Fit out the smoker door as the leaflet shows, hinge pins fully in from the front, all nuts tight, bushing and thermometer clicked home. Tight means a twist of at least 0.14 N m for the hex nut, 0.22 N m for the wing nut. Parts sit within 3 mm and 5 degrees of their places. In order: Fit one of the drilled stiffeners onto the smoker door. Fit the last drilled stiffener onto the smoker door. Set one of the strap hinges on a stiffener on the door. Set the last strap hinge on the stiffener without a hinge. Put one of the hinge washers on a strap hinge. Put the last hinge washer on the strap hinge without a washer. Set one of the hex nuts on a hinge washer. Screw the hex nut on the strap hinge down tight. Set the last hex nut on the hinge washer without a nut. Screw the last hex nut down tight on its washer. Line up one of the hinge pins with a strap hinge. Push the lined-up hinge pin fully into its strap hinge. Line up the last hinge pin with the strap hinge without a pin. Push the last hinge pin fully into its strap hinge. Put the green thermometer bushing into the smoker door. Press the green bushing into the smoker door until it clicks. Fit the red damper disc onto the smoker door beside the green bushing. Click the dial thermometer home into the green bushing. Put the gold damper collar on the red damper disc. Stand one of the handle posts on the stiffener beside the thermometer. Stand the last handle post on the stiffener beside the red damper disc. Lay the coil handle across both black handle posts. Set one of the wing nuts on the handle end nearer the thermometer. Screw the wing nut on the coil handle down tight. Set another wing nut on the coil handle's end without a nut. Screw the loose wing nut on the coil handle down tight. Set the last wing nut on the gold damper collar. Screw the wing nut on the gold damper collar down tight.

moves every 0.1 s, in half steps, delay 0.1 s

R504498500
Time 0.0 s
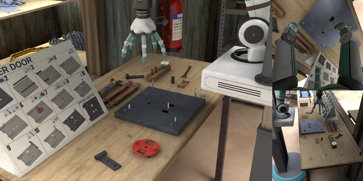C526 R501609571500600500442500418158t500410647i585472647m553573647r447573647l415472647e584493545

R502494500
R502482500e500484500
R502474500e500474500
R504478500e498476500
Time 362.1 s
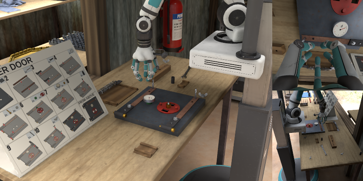C526 R502645590500600499401500484038t500473646i526491646m516522647r484522646l475492646e557496588

R501500627502528500500
R501500629502526500500
R501500629502526500500
R501498627502526500500
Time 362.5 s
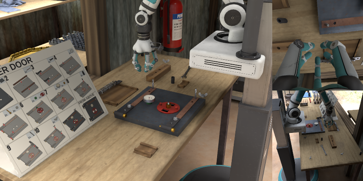C526 R502645617500600499400500504038t500473646i526491646m516522647r484522646l474492646e556498600

R501498627502528500500
R501500629502528500500
R501500629502526500500
R499498626502526498500
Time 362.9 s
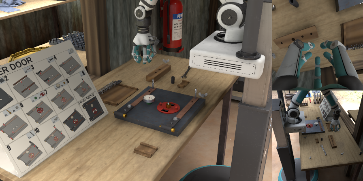C526 R502645645499600499403500524038t500473646i526491646m516522647r484522646l474492646e555502612

R499498626502526498500
R501498627502526500500
R501498627502526500500
R501498625502526500500
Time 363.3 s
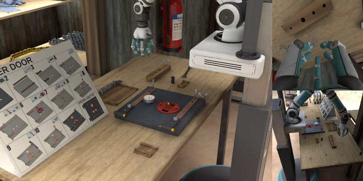C526 R501645672500600499410501543038t500473646i526491646m516522647r484522646l474492646e554509625

R501500625502528500500
R501500625502528500500
R501498625502526500500
R499498624502526502500
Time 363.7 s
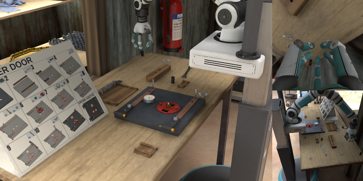C526 R501645700500600499420501560038t500473646i526491646m516522647r484522646l474492646e553519639

R500500620502526502500
R501508610502526500500
R501516600502526500500
R500532568502520500500
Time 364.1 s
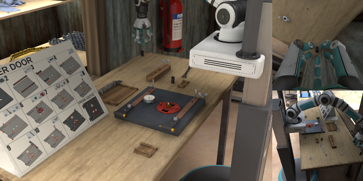C526 R501646726500600499434501575038t500473646i526491646m516522647r484522646l474492646e552536651

R499550530502514500500
R499550506
R500538498
R500520498
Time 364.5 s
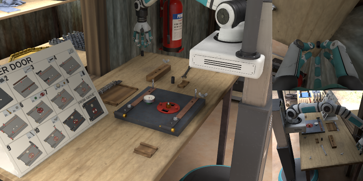C526 R501656736500600499442501582038t500473646i526491646m516522647r484522646l474492646e551551657

hold
hold
R502498496
hold
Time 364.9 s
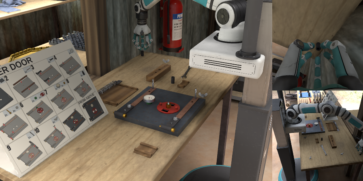C526 R501658736500600500442500582038t500473646i526491646m516522647r484522646l474492646e551553658

hold
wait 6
R500498496
hold
hold
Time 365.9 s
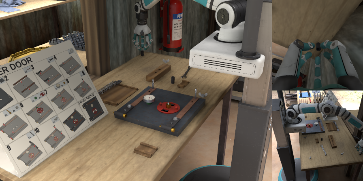C526 R501659735500600500442500582038t500473646i526491646m516522647r484522646l474492646e551552658

hold
R500512500t500501500i498501500m498498500r501499500l502501500
R496524502502502502500t500504500i496502500m497497500r502497500l504501500
R498528500
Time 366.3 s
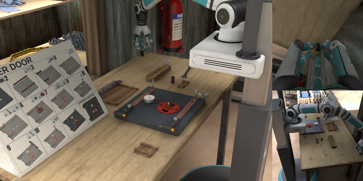C526 R500661735500600500442500582037t500473646i525492646m515521647r484522646l475492646e550553658

R500520498t500501500i497501499m498497499r501498499l503501499
R502516498500500500500t500505498i492503496m495492496r505493496l509503496
R500510498t500499500i500499500m500499500r500501500l500501500
R500504498t500504499i495502498m497495498r503496499l505502498
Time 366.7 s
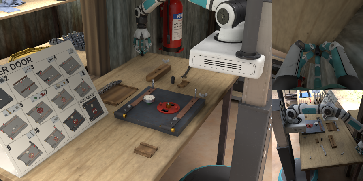C526 R500665735500600500443500582026t500478645i519494645m512516645r488517644l481494645e550557658

Rt500507497i491503496m494492495r505493496l509503496
R502498498t500511495i485505492m491488492r509487493l515504492
Rt500497501i504499502m503504502r498503502l496498502
Rt500493503i507498504r495507504
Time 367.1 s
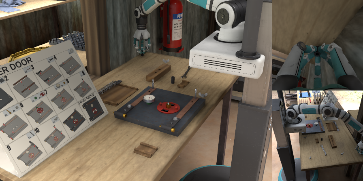C526 R500666736500600500443500582013t500484643i514495642m508511642r491512642l486495643e550557658

Rt500497502i502500502m501502502r498503502l499500501
Rt500504499i495502498m497496498r503496498l506502498
Rt500505498m496494497
Rt500499502i501499502m501502502r499502502l497500502
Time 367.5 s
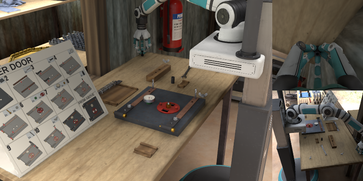C526 R500666736500600500443500582019t500481645i515495644m509513644r490514644l485495644e550557658

Rt500500503i505498503m503505503r499501503l495499503
Rr497504502
Rt500504500r498503501
Rt500506499
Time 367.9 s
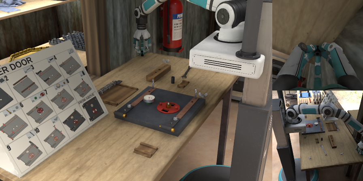C526 R500666736500600500443500582022t500482647i519494647m511516646r489516646l481494647e550557658

Rt500506500
Rt500505500
Rt500505500
Rt500505500
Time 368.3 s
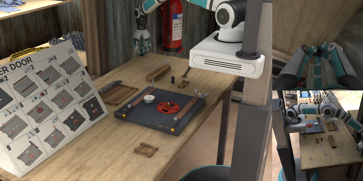C526 R500666736500600500443500582020t500488647i519494647m512517647r487518647l481494647e550557658

Rt500505500
Rt500506500
Rt500502498i496501498m498496498r502497498l504501498
Rt500502497i494502497m496494497r503495497l506502497
